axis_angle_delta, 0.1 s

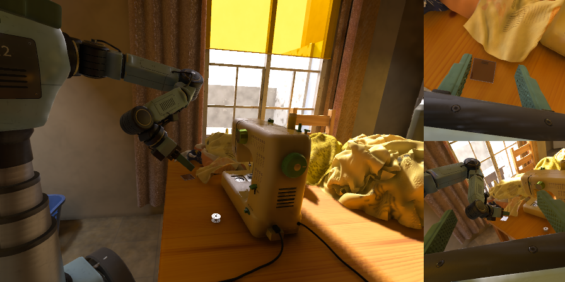R 433 -40 364, -16 98 -7, 98 15 -12, 110. L 315 361 58, 31 64 -70, 90 -43 1, 60. Camera 735 -111 295, -54 80 -24, 82 57 5

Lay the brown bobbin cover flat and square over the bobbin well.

left position: -1.0 0.2 -0.2; rotation: -0.10 0.19 0.98 1.5
